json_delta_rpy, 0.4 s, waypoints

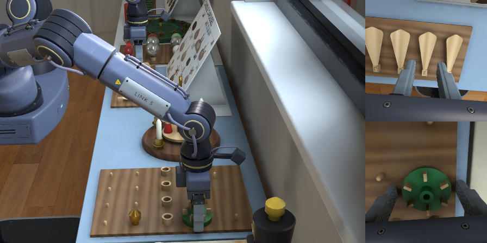R 524 -520 23, 0 0 -100, -1 -100 0, 84. L 394 184 124, 0 0 -100, 0 -100 0, 30. Base. Camera 442 -1519 743, 5 90 -44, 100 -6 -1

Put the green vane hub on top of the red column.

{"right": {"position": {"x": -0.1, "y": 0.1, "z": -0.1}, "grip": 0.57}, "left": {"position": {"x": -0.1, "y": 0.2, "z": 0.0}}, "base": {"forward": 0.0, "left": -0.2, "turn_left": 0.0}}
